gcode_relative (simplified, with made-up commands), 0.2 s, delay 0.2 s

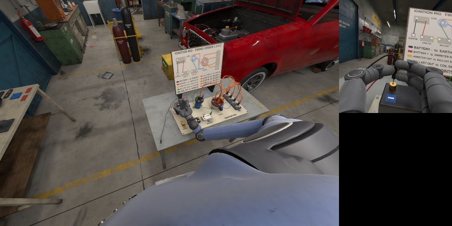R 725 -415 988, 100 -2 8, -3 -100 8, 1, tips 0 -14 159, 15 9 161, -15 11 161. Base. Camera 122 -41 1722, 56 -26 -79, -43 -90 0

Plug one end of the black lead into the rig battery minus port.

G91 G1 X2.2 Y-0.8 Z-2.1 A0.0 B0.0 C0.0 S0.0
